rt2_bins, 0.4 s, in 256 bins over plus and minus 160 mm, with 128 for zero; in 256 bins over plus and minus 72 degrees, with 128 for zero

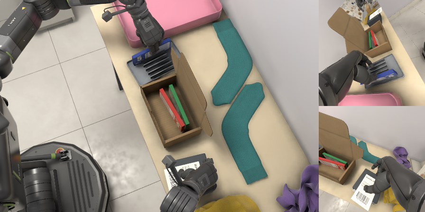R 603 -150 158, -9 40 -91, 99 17 -2, 40, tips 15 9 125, 15 85 125, 6 43 75, -10 40 66, -21 39 60. L 569 299 102, 1 -1 -100, -39 92 -1, 11, tips 15 -28 125, 15 -65 125, 6 -44 74, -10 -40 66, -22 -39 59. Base. Camera 456 -319 1206, 8 34 -94, 97 -24 0

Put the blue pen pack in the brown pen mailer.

0 128 128 128 128 128 128 149 128 128 128 128 128 128 128 128 128 128 128 128 128 128 128 130 140 129 128 129 118 226 128 128 128 128 128 128 128 128 128 128 128 128 128 128 128 128 128 128
